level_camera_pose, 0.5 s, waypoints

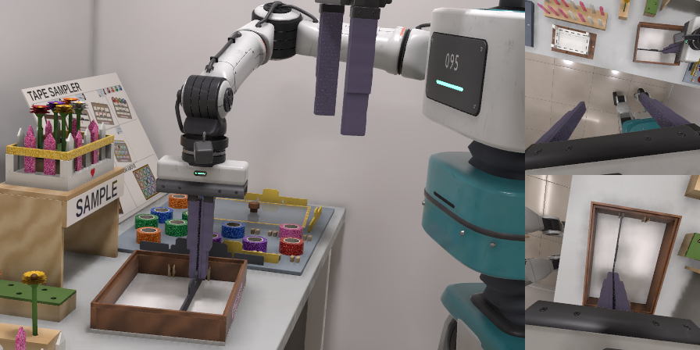R -70 405 1167, 0 100 0, -100 0 10, 2. L 92 121 896, 0 100 0, -14 0 99, 128. Camera 458, 1 21 98, 100 -6 0
R482601542500600500400500510002 L523530474500600500486500599128

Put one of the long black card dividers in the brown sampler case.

R482605542500600500400500510000
